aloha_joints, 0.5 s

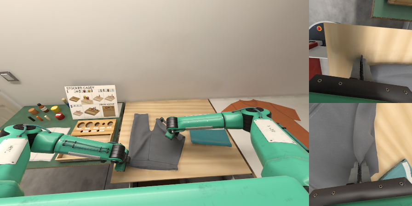R joints 65 36 -103 108 -132 78 31, 495 -161 228, 18 -15 -97, 76 -60 24, 6. L joints 63 42 -119 120 44 -64 -1, 334 172 177, 1 -1 -100, 99 -10 1, 4. Torso joints 797. Base. Camera 136 -5 939, 70 -4 -71, -6 -100 0
[1.100, 0.725, -2.071, 2.099, 0.771, -1.123, -0.015, 0.04, 1.130, 0.622, -1.797, 1.881, -2.301, 1.370, 0.541, 0.05, 0.797, 0.000, 0.000, 0.000]

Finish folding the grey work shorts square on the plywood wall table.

[1.100, 0.726, -2.071, 2.099, 0.771, -1.123, -0.014, 0.04, 1.178, 0.723, -1.663, 1.762, -1.833, 1.278, 0.174, 0.05, 0.797, 0.000, 0.000, 0.000]
